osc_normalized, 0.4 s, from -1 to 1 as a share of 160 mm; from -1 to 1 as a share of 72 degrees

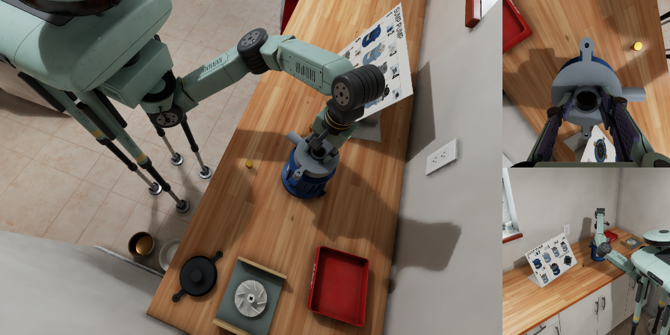R 752 43 211, 0 0 -100, -96 29 0, 45. Base. Camera 723 -331 798, -18 37 -91, 88 47 2

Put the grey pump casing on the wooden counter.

[-0.015, -0.016, 0.208, 0.000, 0.000, 0.000, 0.39, 0.000, 0.000, 0.000]
